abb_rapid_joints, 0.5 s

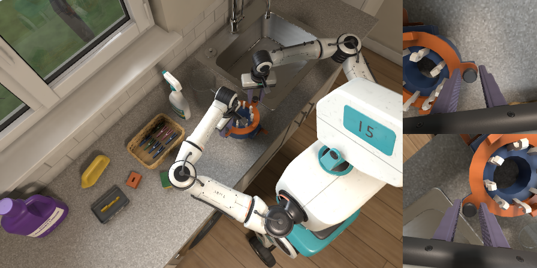R joints 104 24 -95 89 103 -90 98, 479 -82 108, 0 0 -100, 54 84 0, 35. L joints 102 31 -91 100 -79 93 -95, 444 110 108, 0 0 -100, -26 97 0, 35. Torso joints 378. Base. Camera 39 439 1211, 37 -20 -91, -60 -79 -8
T_ROB_R: MoveAbsJ [104.0,23.5,-95.3,89.0,102.9,-90.4,97.9], vmax, fine, tool0;
T_ROB_R: g_MoveTo 35.4;
T_ROB_L: MoveAbsJ [101.8,30.8,-90.9,100.2,-79.3,93.5,-95.4], vmax, fine, tool0;
T_ROB_L: g_MoveTo 35.4;
Set_torso [377.6];
Set_base [0.0,0.0,0.0];

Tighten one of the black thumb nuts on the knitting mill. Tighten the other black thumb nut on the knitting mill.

T_ROB_R: MoveAbsJ [101.3,23.7,-91.3,89.2,100.1,-93.2,35.4], vmax, fine, tool0;
T_ROB_L: MoveAbsJ [105.2,30.7,-95.0,100.0,-76.7,90.6,-33.4], vmax, fine, tool0;
Set_torso [376.3];
